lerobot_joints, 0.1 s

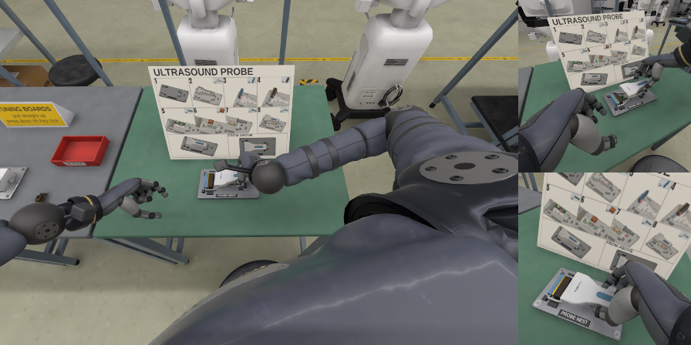R joints 43 47 -89 127 4 -81 125, 418 -122 71, 15 35 -92, 87 -49 -4, 18, tips 16 24 124, 16 69 125, 6 45 63, -10 42 56, -22 42 51. L joints 78 60 -112 117 85 -16 27, 405 101 133, -31 -47 -82, -83 55 0, 25, tips 15 -19 125, 15 -74 125, 7 -44 74, -10 -40 66, -21 -39 60. Torso joints 833. Base. Head -28 61. Camera 108 -30 666, 42 -23 -88, -47 -88 0
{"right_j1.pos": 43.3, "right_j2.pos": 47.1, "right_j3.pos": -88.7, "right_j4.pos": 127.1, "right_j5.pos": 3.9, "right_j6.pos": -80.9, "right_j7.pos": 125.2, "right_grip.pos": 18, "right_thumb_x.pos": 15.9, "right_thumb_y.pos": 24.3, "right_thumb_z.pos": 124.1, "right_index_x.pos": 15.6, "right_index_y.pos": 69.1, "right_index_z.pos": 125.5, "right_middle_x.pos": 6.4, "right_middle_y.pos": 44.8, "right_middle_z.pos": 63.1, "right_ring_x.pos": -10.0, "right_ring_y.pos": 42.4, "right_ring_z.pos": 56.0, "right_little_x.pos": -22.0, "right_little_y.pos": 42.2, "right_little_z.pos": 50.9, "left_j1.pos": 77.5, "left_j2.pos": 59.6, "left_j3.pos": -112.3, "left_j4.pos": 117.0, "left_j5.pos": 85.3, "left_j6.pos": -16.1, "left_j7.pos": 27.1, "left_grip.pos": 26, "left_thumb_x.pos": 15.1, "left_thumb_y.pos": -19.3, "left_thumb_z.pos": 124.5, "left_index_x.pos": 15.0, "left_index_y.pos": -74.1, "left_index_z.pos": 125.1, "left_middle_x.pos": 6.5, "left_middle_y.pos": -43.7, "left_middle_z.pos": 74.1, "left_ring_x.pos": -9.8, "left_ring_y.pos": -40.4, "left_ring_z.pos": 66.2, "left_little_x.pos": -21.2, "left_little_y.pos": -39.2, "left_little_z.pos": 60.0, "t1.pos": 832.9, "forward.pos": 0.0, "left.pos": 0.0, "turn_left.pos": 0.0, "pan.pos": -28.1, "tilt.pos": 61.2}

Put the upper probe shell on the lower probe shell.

{"right_j1.pos": 44.4, "right_j2.pos": 42.0, "right_j3.pos": -88.4, "right_j4.pos": 122.3, "right_j5.pos": 5.1, "right_j6.pos": -81.0, "right_j7.pos": 124.5, "right_grip.pos": 2, "right_thumb_x.pos": 17.1, "right_thumb_y.pos": 37.3, "right_thumb_z.pos": 121.1, "right_index_x.pos": 17.1, "right_index_y.pos": 56.2, "right_index_z.pos": 122.4, "right_middle_x.pos": 6.4, "right_middle_y.pos": 44.3, "right_middle_z.pos": 63.7, "right_ring_x.pos": -10.2, "right_ring_y.pos": 42.6, "right_ring_z.pos": 55.9, "right_little_x.pos": -21.5, "right_little_y.pos": 41.8, "right_little_z.pos": 51.2, "left_j1.pos": 77.5, "left_j2.pos": 59.6, "left_j3.pos": -112.3, "left_j4.pos": 117.1, "left_j5.pos": 85.0, "left_j6.pos": -16.1, "left_j7.pos": 27.4, "left_grip.pos": 26, "left_thumb_x.pos": 15.1, "left_thumb_y.pos": -19.4, "left_thumb_z.pos": 124.5, "left_index_x.pos": 14.9, "left_index_y.pos": -74.2, "left_index_z.pos": 125.0, "left_middle_x.pos": 5.7, "left_middle_y.pos": -43.6, "left_middle_z.pos": 73.8, "left_ring_x.pos": -9.8, "left_ring_y.pos": -40.5, "left_ring_z.pos": 66.3, "left_little_x.pos": -21.0, "left_little_y.pos": -39.3, "left_little_z.pos": 60.0, "t1.pos": 833.2, "forward.pos": 0.1, "left.pos": 0.0, "turn_left.pos": 0.0, "pan.pos": -28.1, "tilt.pos": 61.2}
